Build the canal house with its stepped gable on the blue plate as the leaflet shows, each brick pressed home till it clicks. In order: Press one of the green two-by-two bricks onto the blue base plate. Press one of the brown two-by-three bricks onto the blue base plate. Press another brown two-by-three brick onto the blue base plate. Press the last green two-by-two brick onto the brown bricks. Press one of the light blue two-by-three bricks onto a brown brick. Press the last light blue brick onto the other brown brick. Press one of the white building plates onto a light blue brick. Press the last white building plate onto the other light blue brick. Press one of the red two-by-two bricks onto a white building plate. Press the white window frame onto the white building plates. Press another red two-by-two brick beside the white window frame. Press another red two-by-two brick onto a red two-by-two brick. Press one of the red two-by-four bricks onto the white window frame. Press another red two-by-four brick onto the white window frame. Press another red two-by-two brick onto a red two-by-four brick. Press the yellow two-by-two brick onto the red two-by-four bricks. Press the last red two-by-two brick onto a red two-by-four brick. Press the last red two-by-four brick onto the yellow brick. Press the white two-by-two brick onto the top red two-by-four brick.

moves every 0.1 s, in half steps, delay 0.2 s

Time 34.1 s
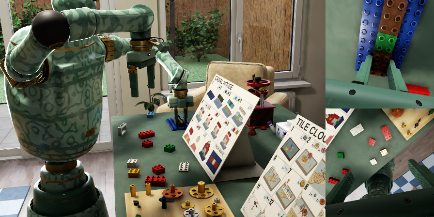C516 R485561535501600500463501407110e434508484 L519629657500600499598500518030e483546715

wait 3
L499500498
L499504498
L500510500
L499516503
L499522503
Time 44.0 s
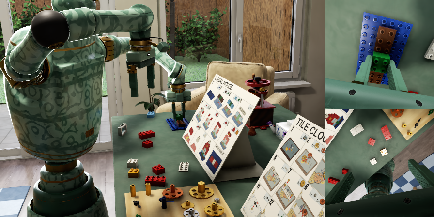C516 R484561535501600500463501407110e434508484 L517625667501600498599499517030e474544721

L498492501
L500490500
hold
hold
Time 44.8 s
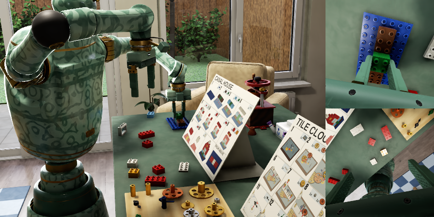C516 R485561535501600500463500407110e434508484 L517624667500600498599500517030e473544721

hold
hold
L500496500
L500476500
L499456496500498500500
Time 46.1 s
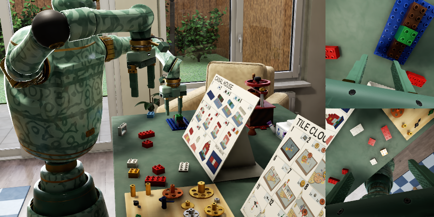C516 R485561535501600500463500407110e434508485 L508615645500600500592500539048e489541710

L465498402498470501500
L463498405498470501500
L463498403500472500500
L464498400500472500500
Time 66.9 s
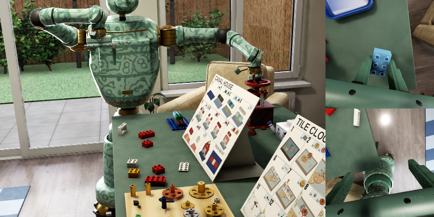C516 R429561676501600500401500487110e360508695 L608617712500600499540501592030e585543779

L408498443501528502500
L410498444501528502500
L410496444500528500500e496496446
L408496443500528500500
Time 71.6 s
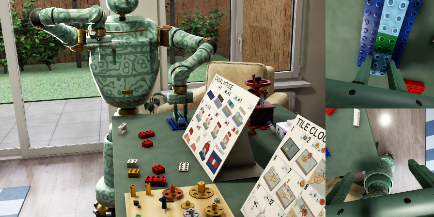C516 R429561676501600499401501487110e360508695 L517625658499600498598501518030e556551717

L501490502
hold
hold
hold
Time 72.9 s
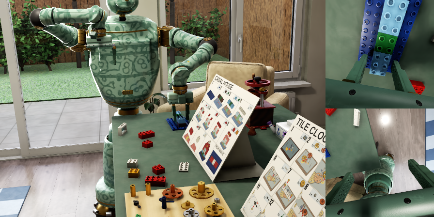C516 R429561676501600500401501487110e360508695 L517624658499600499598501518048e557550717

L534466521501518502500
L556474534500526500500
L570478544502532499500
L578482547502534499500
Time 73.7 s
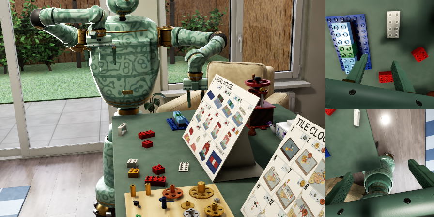C516 R429561676501600500401501487110e360508695 L540612671499600499598501481048e574546738

L581490550502534499500
L581490550502536499500
L581488548502536499500
L581488550500534500500
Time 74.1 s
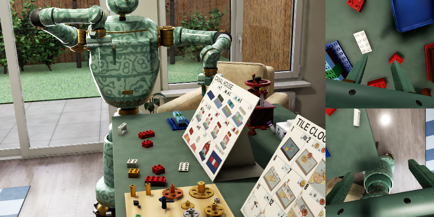C516 R429561676501600500401501487110e360508695 L558609682499600500590500456048e581545752

L581488550500534500500
L578488547502534499500
L572490543502532499500
L559492535500526500500
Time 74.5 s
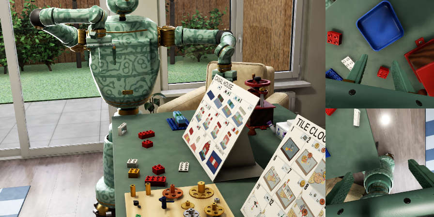C516 R429561676501600500401501487110e360508695 L576607692500600500575500434048e584544766

L542494527500518500500
L520496514
L506498504501502497500
hold
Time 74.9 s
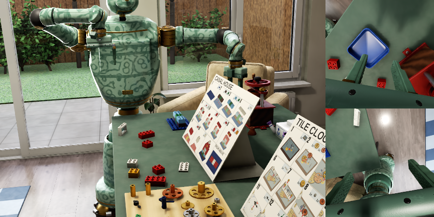C516 R429561676501600499401501487110e360508695 L588606699499600500563500422048e585543771

hold
hold
B500495503
B500485508
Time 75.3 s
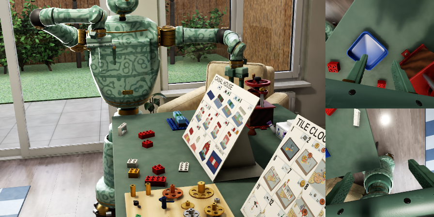C516 R429561676501600499401501487110e360508695 L588605699500600500562500422048e585543771

B500475515
B500465520
B501457524
B501450529
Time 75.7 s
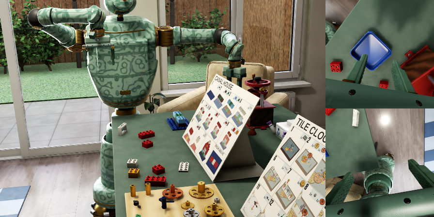C516 R425561674500600499401500483110e354508690 L583606703500600500565500424048e576543776

B501444532
B501439535
B502437536
B502436537
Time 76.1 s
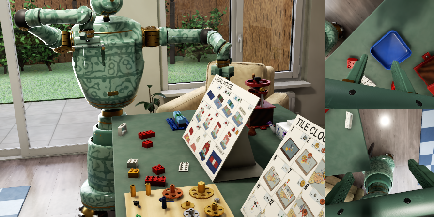C516 R413561669500600500403500475110e340508678 L568606712500600500572500430048e553543784

B502437536
B501439535
B501443533
B501450529
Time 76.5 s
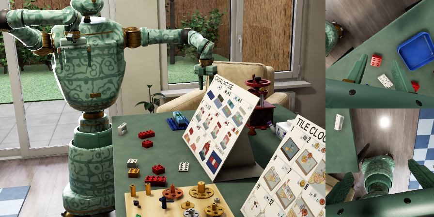C516 R399561661501600500407500464110e326508662 L548605721500600500579500439048e525543791

B501456525
B501464520
B500473515
B500484509
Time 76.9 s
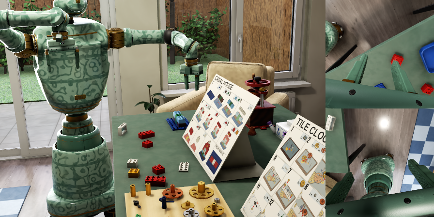C516 R389561654501600500410501456110e317508650 L533605726500600500584500446048e505543794

B500493504
B501497502
B504496503
B507493506
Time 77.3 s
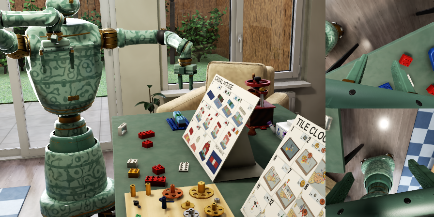C516 R387561652501600500411501454110e315508646 L528605728500600500585500448048e501543795

B509489508
B512486510
B514483512
B516480515
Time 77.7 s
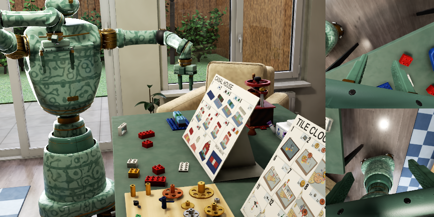C516 R387561648501600500412500452110e316508640 L527606726500600500586500449048e498543792

B518478517
B521476518
B523474519
B523473520
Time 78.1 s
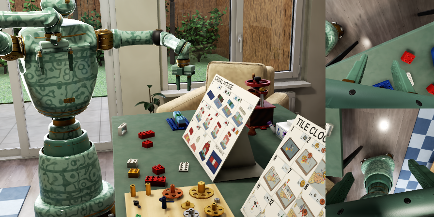C516 R388561639501600500415500448110e317508626 L524605723500600500589500454048e492543787

B524471521
B526469523
B527469523
B527469523
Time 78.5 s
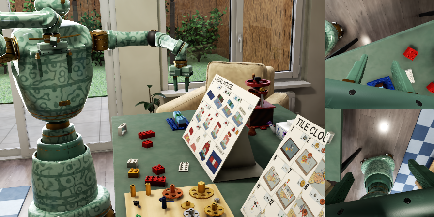C516 R390561625501600500418500443110e321508608 L521605719500600500591500459048e484543780

B527469523
B526469523
B526470522
B525471521
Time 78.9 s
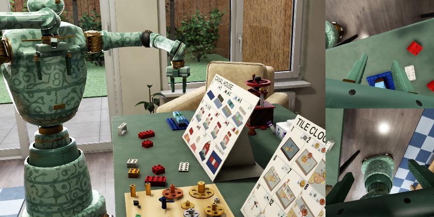C516 R394561611501600500422500437110e326508588 L517605713500600500594500466048e476543772

B524472521
B522474520
B521475518
B519478516
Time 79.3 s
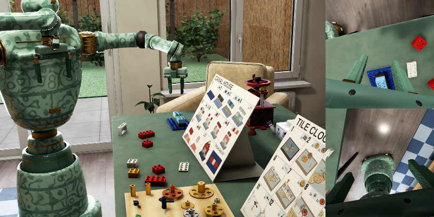C516 R398561597501600500427501432110e331508571 L514606708500600501596500472048e470543764

B517480515
B515483513
B512485511
B510488508
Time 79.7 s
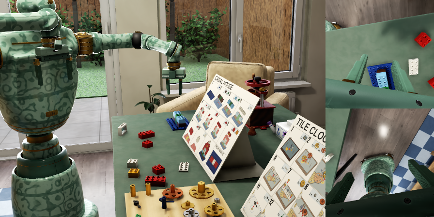C516 R402561588501600500430501428110e336508559 L512606703500600501597500477048e465543758

B507492506
B504495504
hold
B502499501
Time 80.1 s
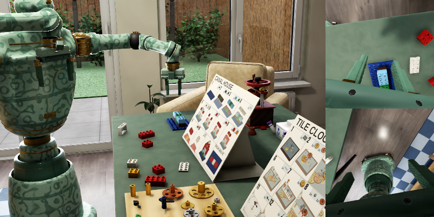C516 R404561583501600500432501427110e338508554 L512605701500600501598500479048e463543755

B503499501
B505498503
B507497504
B509496505
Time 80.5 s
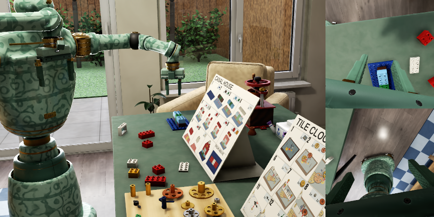C516 R404561582501600500432500426110e339508552 L512606701500600500598500480048e464543755

B510495506
B512494508
B514493509
B516493509
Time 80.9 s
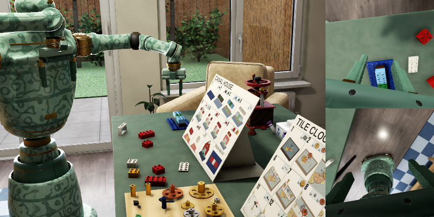C516 R408561579501600500434500425110e344508548 L513606700500600500598500481048e464543752

B518492510
B520492511
B521491512
B521490513
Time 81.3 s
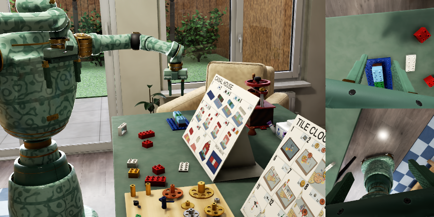C516 R414561574501600500436500423110e351508540 L516605698500600500599500484048e465543748

B523489514
B524489514
B525489515
B526489515
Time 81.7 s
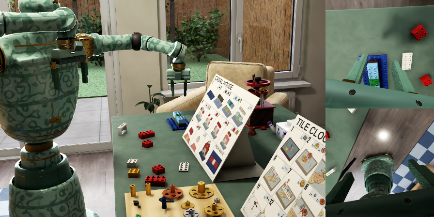C516 R422561567501600500439501421110e361508530 L519605695500600500599500488048e467543743

B527488515
B527488516
B527488516
B527488516
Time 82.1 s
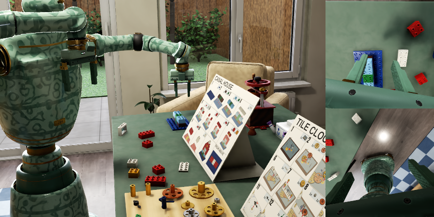C516 R433561559501600500443500418110e374508519 L524606691500600500600500493048e469543737

B527488516
B527488516
B527488516
B527488516
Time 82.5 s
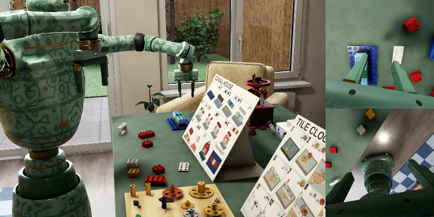C516 R444561552501600500447500415110e387508509 L528605688500600501600500498048e471543732

B526489515
B526489515
B525489514
B524489514
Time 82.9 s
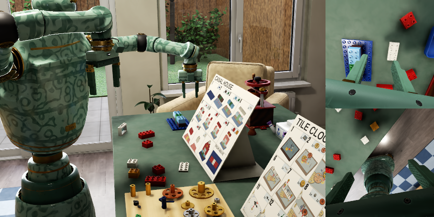C516 R456561545501600500451501413110e400508500 L533605686500600501600500503048e474543726

B522490513
B521491512
B519491512
B518491511
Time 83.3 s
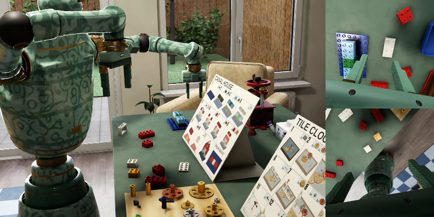C516 R466561539501600500455501411110e412508492 L537605683500600501600500507048e476543721

B517492510
B515494509
B513494508
B512495507
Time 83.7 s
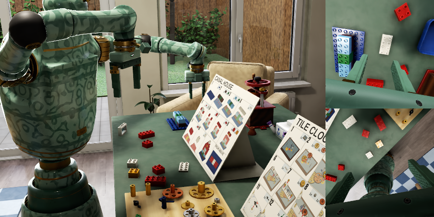C516 R474561535501600500458501409110e421508487 L540605681500600501599500510048e478543718

B510496505
B508496504
B506497504
B504498503
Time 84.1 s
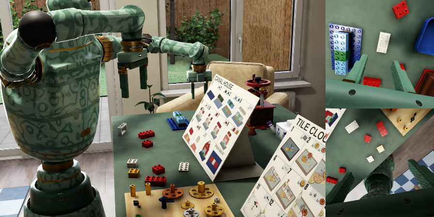C516 R479561533501600500459501409110e427508484 L542606680500600501599500512048e479543716

hold
hold
hold
L500516504
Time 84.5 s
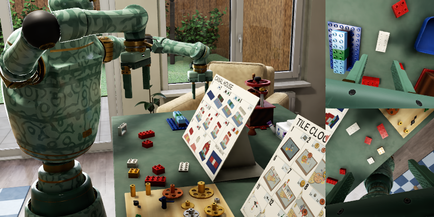C516 R480561533501600500460501408110e428508483 L543606680500600501599500513048e480543715

L499534509500498500500
L501550513
L499558515500498500500
L499552515
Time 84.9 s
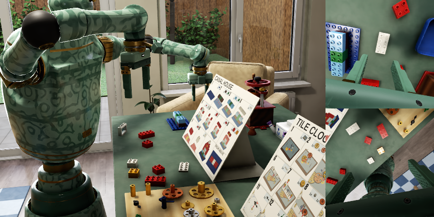C516 R480561533501600500460501408110e428508483 L543611682500600501599500514048e480544715

L500538511499498498500
L498522507
hold
hold
